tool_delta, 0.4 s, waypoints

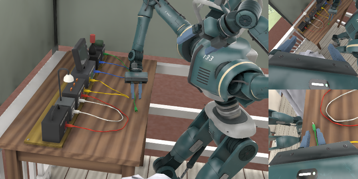R 71 870 1586, 7 73 -68, -99 -1 -10, 23. L 221 406 1100, -53 67 51, 84 39 37, 110. Base. Camera 1747, 3 46 89, 100 -7 0

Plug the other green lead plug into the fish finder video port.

R497503547503494497500 L500500500 B500500500
